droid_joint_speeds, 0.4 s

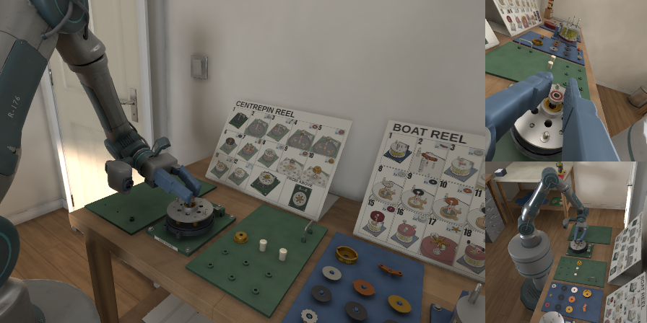R joints 29 31 123 -60 86 -26, 223 -355 102, -79 -55 -27, -58 81 4, 21. Torso joints 75. Base. Camera -368 -244 431, 86 -35 -37, -35 -93 7

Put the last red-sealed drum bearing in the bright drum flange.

[0.00, 0.03, 0.00, 0.00, -0.01, 0.02, 0.81, 0.000, 0.000, 0.000, 0.000]
